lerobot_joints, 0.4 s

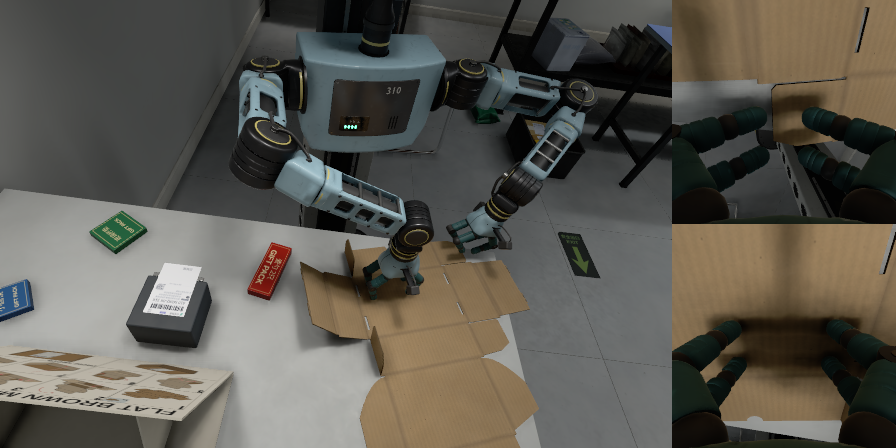R joints 100 11 -115 94 -81 67 -12, 425 7 15, 0 0 -100, 2 -100 0, 69, tips 18 -43 129, 19 43 129, -19 43 129, -19 -43 129. L joints 85 81 -103 132 -92 65 -40, 343 226 16, 1 -28 -96, 2 -96 28, 23, tips 19 20 109, 19 -20 109, -19 -19 109, -19 19 109. Torso joints 605. Base. Camera 854 -293 770, -62 21 -75, 20 97 11
{"right_j1.pos": 100.0, "right_j2.pos": 11.4, "right_j3.pos": -114.6, "right_j4.pos": 93.9, "right_j5.pos": -81.2, "right_j6.pos": 67.0, "right_j7.pos": -12.4, "right_grip.pos": 62, "right_thumb_x.pos": 18.5, "right_thumb_y.pos": -42.6, "right_thumb_z.pos": 128.7, "right_index_x.pos": 18.6, "right_index_y.pos": 42.7, "right_index_z.pos": 128.7, "right_middle_x.pos": -18.6, "right_middle_y.pos": 42.7, "right_middle_z.pos": 128.6, "right_ring_x.pos": -18.6, "right_ring_y.pos": -43.2, "right_ring_z.pos": 128.6, "left_j1.pos": 84.7, "left_j2.pos": 80.9, "left_j3.pos": -102.6, "left_j4.pos": 131.8, "left_j5.pos": -92.3, "left_j6.pos": 64.8, "left_j7.pos": -40.0, "left_grip.pos": 21, "left_thumb_x.pos": 18.5, "left_thumb_y.pos": 19.9, "left_thumb_z.pos": 109.1, "left_index_x.pos": 18.6, "left_index_y.pos": -19.6, "left_index_z.pos": 109.0, "left_middle_x.pos": -18.6, "left_middle_y.pos": -19.4, "left_middle_z.pos": 109.1, "left_ring_x.pos": -18.6, "left_ring_y.pos": 19.4, "left_ring_z.pos": 109.1, "t1.pos": 605.0, "forward.pos": 0.0, "left.pos": 0.0, "turn_left.pos": 0.0}

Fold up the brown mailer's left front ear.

{"right_j1.pos": 98.8, "right_j2.pos": 10.8, "right_j3.pos": -115.3, "right_j4.pos": 92.8, "right_j5.pos": -81.8, "right_j6.pos": 66.1, "right_j7.pos": -12.7, "right_grip.pos": 64, "right_thumb_x.pos": 18.5, "right_thumb_y.pos": -44.5, "right_thumb_z.pos": 129.7, "right_index_x.pos": 18.6, "right_index_y.pos": 42.9, "right_index_z.pos": 128.4, "right_middle_x.pos": -18.6, "right_middle_y.pos": 43.2, "right_middle_z.pos": 129.4, "right_ring_x.pos": -18.6, "right_ring_y.pos": -42.5, "right_ring_z.pos": 129.4, "left_j1.pos": 82.4, "left_j2.pos": 78.0, "left_j3.pos": -103.8, "left_j4.pos": 130.2, "left_j5.pos": -95.1, "left_j6.pos": 62.2, "left_j7.pos": -38.3, "left_grip.pos": 21, "left_thumb_x.pos": 18.5, "left_thumb_y.pos": 20.1, "left_thumb_z.pos": 109.2, "left_index_x.pos": 18.6, "left_index_y.pos": -19.9, "left_index_z.pos": 109.2, "left_middle_x.pos": -18.6, "left_middle_y.pos": -19.5, "left_middle_z.pos": 109.2, "left_ring_x.pos": -18.6, "left_ring_y.pos": 19.7, "left_ring_z.pos": 109.2, "t1.pos": 604.2, "forward.pos": 0.0, "left.pos": 0.0, "turn_left.pos": 0.0}
